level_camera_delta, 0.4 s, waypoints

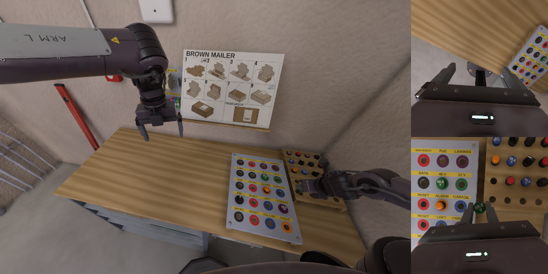R 438 593 292, 3 91 42, 100 0 -7, 27. L -148 333 357, 0 100 0, 98 0 18, 110. Base. Camera 734, 0 69 72, 100 0 0

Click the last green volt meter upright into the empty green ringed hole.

R454509562500549500473 L500500500 B500500500
